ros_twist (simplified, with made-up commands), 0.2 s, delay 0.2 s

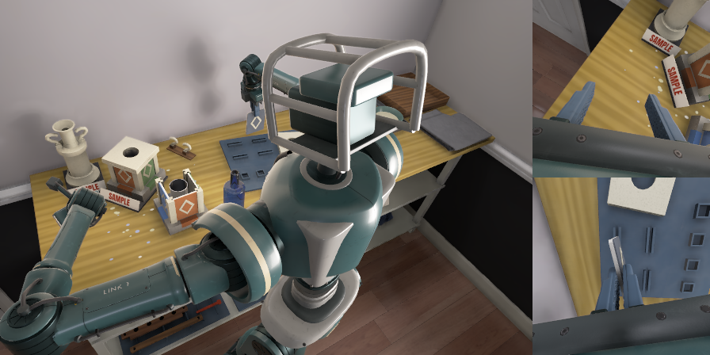R 597 -373 177, -3 -17 -98, -98 19 0, 7. L 534 355 180, 64 5 -76, 8 -100 0, 70. Base. Camera -214 457 968, 47 -54 -70, -70 -71 9

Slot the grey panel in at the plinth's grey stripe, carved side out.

right_twist: {linear: {x: -0.012, y: 0.088, z: 0.044}, angular: {x: 0.00, y: -0.01, z: 0.74}}
right_gripper: {position: 0.005}
left_twist: {linear: {x: 0.000, y: 0.000, z: 0.000}, angular: {x: 0.00, y: 0.00, z: 0.00}}
left_gripper: {position: 0.070}
cmd_vel: {linear: {x: 0.000, y: 0.000}, angular: {z: 0.00}}
